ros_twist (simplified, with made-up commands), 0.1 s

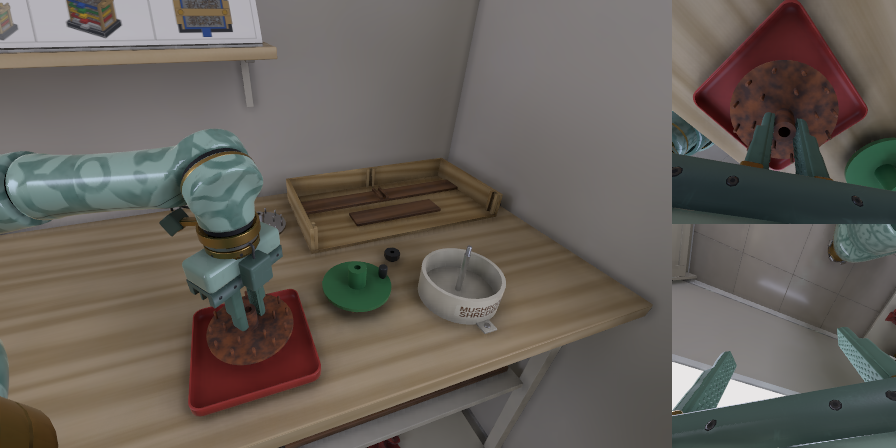R 207 -580 1108, 0 0 -100, 0 100 0, 110. L 353 333 953, 1 0 -100, 100 4 1, 21. Base. Head 37 33. Camera 179 53 1298, 67 50 -54, 60 -80 0

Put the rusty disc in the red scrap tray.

right_twist: {linear: {x: 0.000, y: 0.000, z: 0.000}, angular: {x: 0.00, y: 0.00, z: 0.00}}
right_gripper: {position: 0.110}
left_twist: {linear: {x: -0.004, y: 0.002, z: -0.100}, angular: {x: 0.00, y: 0.00, z: 0.00}}
left_gripper: {position: 0.000}
cmd_vel: {linear: {x: 0.000, y: 0.000}, angular: {z: 0.00}}
head: {pan: 0.00, tilt: 0.00}
